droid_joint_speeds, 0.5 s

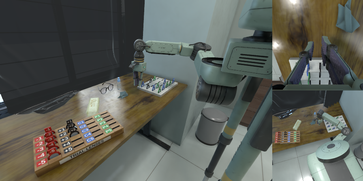R joints 76 102 -82 109 -76 93 -49, 660 -156 111, 0 1 -100, 99 -11 0, 18. Torso joints 580. Base. Camera 237 523 451, 49 -75 -44, -83 -55 2

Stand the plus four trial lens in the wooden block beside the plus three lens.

[0.23, -0.07, -0.05, -0.35, -0.10, 0.05, -0.59, 0.85, 0.000, 0.000, 0.000, 0.000]
